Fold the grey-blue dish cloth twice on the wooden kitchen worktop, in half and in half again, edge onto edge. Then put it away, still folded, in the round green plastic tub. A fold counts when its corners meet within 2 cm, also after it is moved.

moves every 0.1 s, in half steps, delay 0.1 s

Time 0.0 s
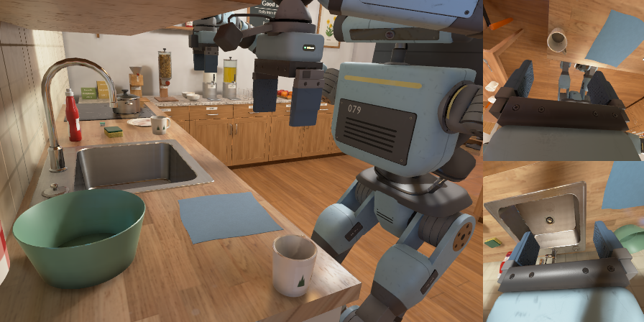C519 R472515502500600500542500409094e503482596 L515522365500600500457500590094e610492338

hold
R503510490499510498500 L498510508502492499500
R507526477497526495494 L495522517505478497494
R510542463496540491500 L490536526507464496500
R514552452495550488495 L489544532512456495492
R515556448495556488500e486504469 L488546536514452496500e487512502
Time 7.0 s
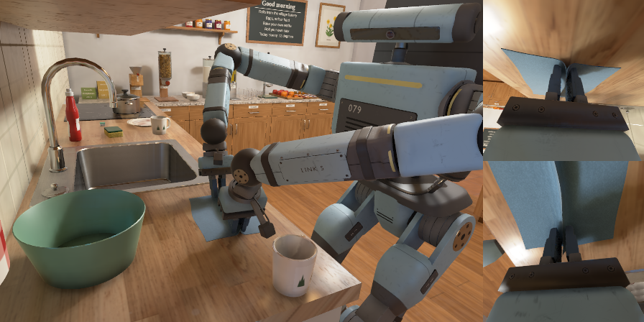C519 R487597449511594467405499468010e487505552 L501597410489594532405500468002e586521346

R500506500
hold
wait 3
R494476498 L497476497
R490446497 L491444495
R487424496 L485424494
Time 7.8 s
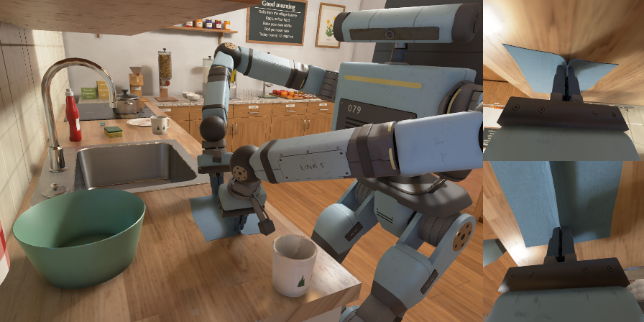C519 R486593449511594467405500468002e487504552 L500593409489594532405500468002e586520345

R481420494 L483420493e501464504
R470424489 L472424490e495464509
R466436488 L466436488e490474512
R487468496497500510500 L487468494497500510500
R515504506492500521500 L515502504492498521500
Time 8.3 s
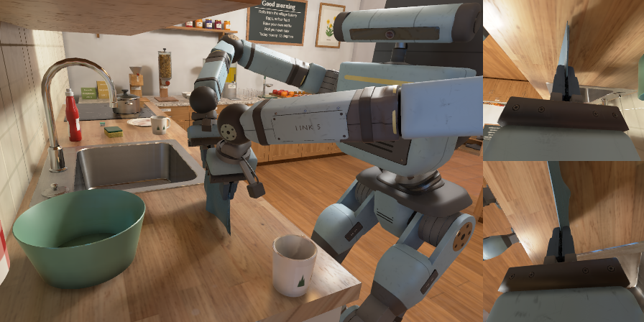C519 R480574447508594467405497468002e489495555 L494574407487594532405497468002e587510346

R538530513490500528500 L538530511490498528500
R551544519491500533500e515460492 L549546516489500532500
R555552520491500533500e507484491 L555552518489500532500
R557554520489498530500e491526504 L557552518489500530500
R557552520490498528500e479562517 L557552520490502528500
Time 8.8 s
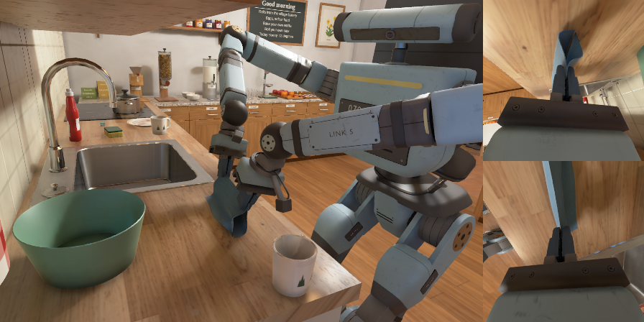C519 R493586452482589458411467469002e491492556 L507585412460589522411467469002e596509340

R552548521490500528500e477576514 L555550520490502528500e533558472
R544538515491502524500 L547542518493500525500e536592469
R533528507493500519500e490528497 L535530510494500519500e539606472
R519516506497500512500e495526496 L518516503497500512500e529574485
Re495518505 Le510528493
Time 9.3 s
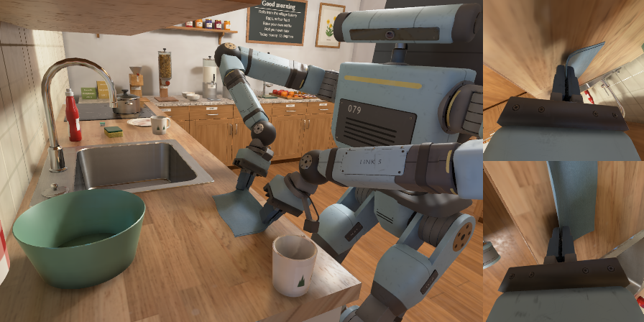C519 R504595455465580452419448472002e487506557 L518595415443580517419449472002e605529334

hold
hold
L502500499
R501500498500500500523 L502500499500500500523
L500500500
